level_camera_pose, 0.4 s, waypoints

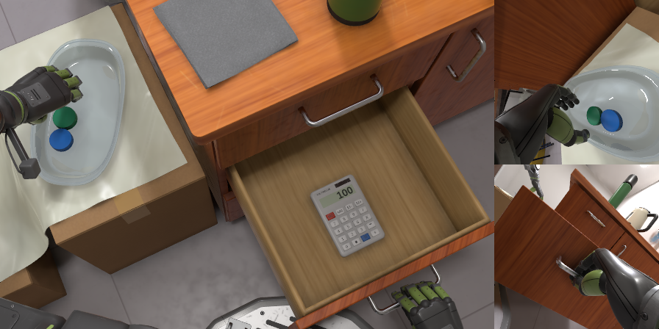R 271 1082 95, -28 76 58, -34 -64 68, 0, tips 14 48 122, 21 53 126, 4 48 124, -12 48 121, -28 59 110. L -356 990 431, -21 94 26, -79 0 -62, 56, tips 15 -11 124, 21 -83 125, 4 -83 125, -12 -84 122, -28 -86 109. Camera 1485, -1 95 31, 100 1 0
R568771274472576558466436568000t500500500i500500500m500500500r500500500l500500500 L411747358479594526421500438056t500500500i500500500m500500500r500500500l500500500

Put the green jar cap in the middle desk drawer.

R568770273472576558467435569000t505527485i499481491m501494497r500497498l500496499 L412759357479594526421500438057m500501500r500499500
